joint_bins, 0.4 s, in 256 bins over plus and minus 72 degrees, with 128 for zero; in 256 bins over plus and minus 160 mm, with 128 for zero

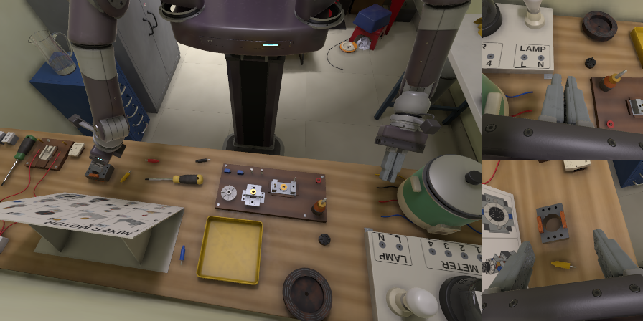R joints 14 37 70 48 -66 39 -43, 421 -412 116, -5 -58 -81, -100 6 2, 80. L joints 52 17 85 62 105 45 20, 423 401 177, 77 -12 -63, -17 -99 -1, 7. Torso joints 859. Base. Camera 738 89 738, -49 -10 -87, -14 99 -4

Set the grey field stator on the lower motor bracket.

127 155 124 106 107 142 141 217 128 128 128 128 128 128 128 23 128 128 128 128
